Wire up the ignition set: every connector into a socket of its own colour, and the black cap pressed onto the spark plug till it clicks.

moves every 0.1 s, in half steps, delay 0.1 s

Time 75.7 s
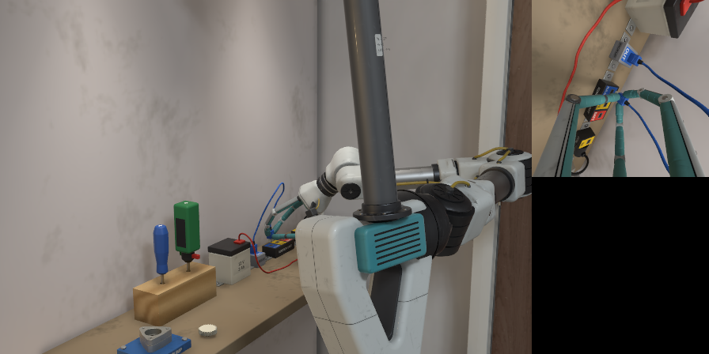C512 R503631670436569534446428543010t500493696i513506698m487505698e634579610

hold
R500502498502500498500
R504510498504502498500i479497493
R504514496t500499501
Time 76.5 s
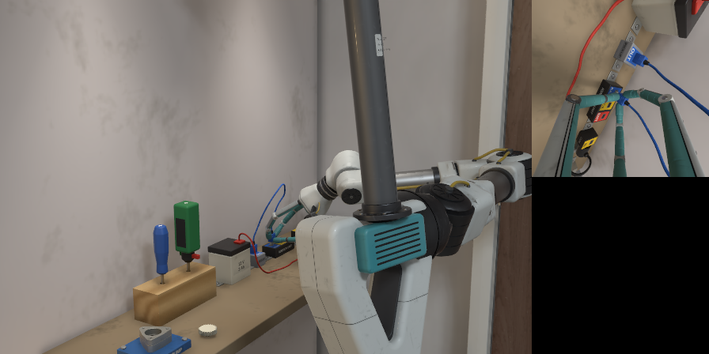C512 R503633670437569536445428542011t500492697i512505698m487505698e634579610

R496502500
R494502500
R494502502i480497493
R496500500500500498500
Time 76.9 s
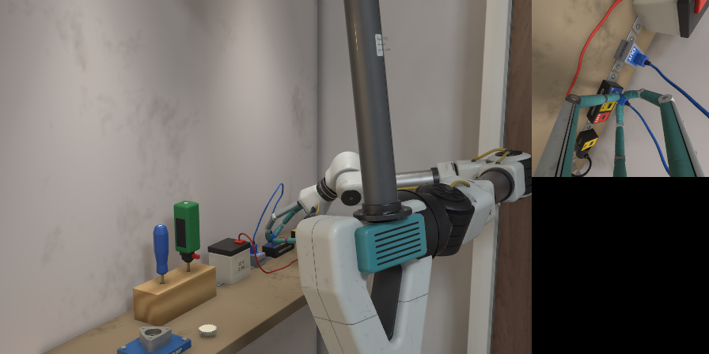C512 R503634670437569536445428542011t500492697i512506698m487506698e634579611

R498500498498500496500t500506497i484491493m517492494
R500498496496500494500m516492494e491486507
R500498496495500492500t500505498i483492493m517492494
R500498496495500492500
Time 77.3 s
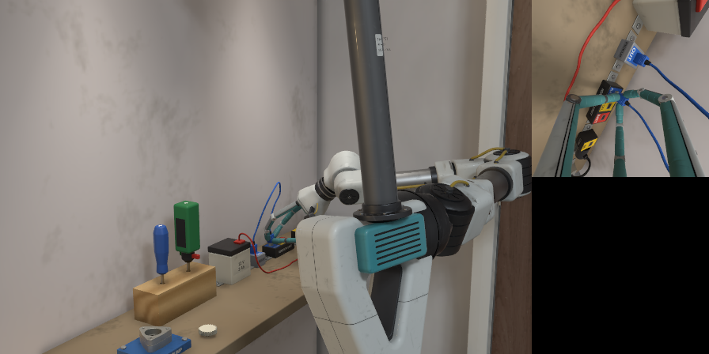C512 R503634671438571535444429543010t500494695i513505698m487505698e633578612

R500498496493500489500t500503499m518494494
R500498496493500489500i482494494
R500498496495500492500
R500498498496500494500m519494493
